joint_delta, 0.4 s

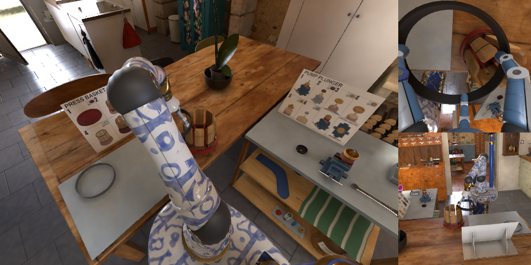R joints -5 33 -38 96 10 57 78, 478 -226 1007, -9 -17 -98, -36 -91 19, 142, tips 0 -103 133, 62 35 149, -62 35 149. Torso joints 565. Base. Camera -4 97 1586, 46 -46 -76, -70 -71 0

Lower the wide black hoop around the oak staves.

R696537529416562527325500t500490492i515510493m484510493 B500500500
